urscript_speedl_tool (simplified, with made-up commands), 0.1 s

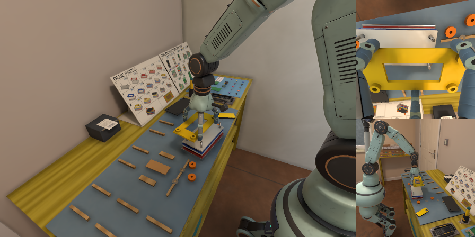R 70 429 553, -1 100 0, -93 -1 -38, 130, tips 0 -73 148, 62 34 148, -66 37 147. Base. Camera 575, -3 58 82, 100 5 0

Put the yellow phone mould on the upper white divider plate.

speedl(in_tool([-0.025, -0.124, 0.062, 0.00, 0.00, 0.00]), a=5)
rq_move(48)
set_thumb([0.000, 0.000, 0.000])
set_index([0.000, 0.000, 0.000])
set_middle([0.000, 0.000, 0.000])
set_base([0.000, 0.000, 0.00])
